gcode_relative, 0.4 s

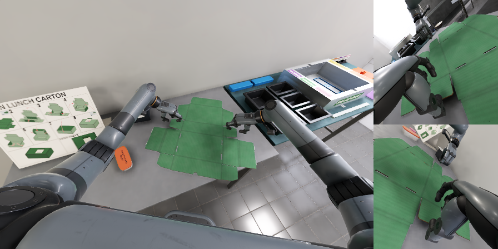R 590 -190 840, 3 16 -99, 19 97 17, 26, tips 18 18 107, 27 76 108, 6 44 75, -13 40 66. L 608 159 840, 1 -17 -98, -9 98 -17, 26, tips 17 -18 107, 27 -76 109, 6 -44 75, -13 -40 67. Base. Head 8 52. Camera 125 11 1445, 61 9 -79, 14 -99 0

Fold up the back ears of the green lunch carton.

T1 G91 G1 X2.2 Y6.8 Z-29.0 A0.7 B-0.3 C0.0 S26.9
T1 M100 (thumb) -0.3 -1.4 -0.1
T2 G91 G1 X1.1 Y-6.0 Z-28.8 A-0.6 B0.0 C0.0 S26.9
T2 M100 (thumb) 0.1 1.2 -0.1
